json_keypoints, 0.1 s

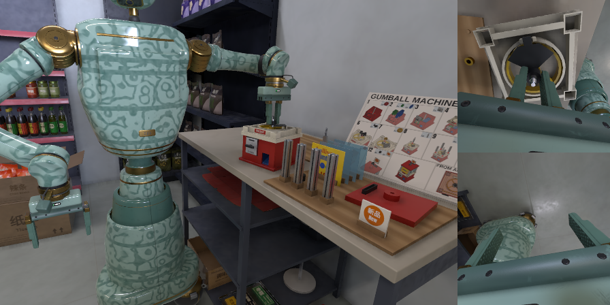R 359 -293 706, 0 0 -100, 0 -100 0, 110. L 380 397 978, 4 0 -100, -18 -98 -1, 21. Base. Camera 1113 -237 1143, -82 50 -29, 52 86 3
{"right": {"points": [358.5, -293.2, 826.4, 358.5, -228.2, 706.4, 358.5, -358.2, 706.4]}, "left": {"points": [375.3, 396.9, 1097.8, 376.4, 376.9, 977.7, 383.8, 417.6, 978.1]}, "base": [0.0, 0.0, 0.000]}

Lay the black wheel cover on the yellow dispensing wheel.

{"right": {"points": [359.3, -292.9, 826.1, 359.2, -227.9, 706.1, 359.2, -357.9, 706.1]}, "left": {"points": [377.5, 397.8, 1100.2, 379.0, 387.5, 980.2, 382.6, 407.2, 980.3]}, "base": [0.1, 0.0, 0.000]}
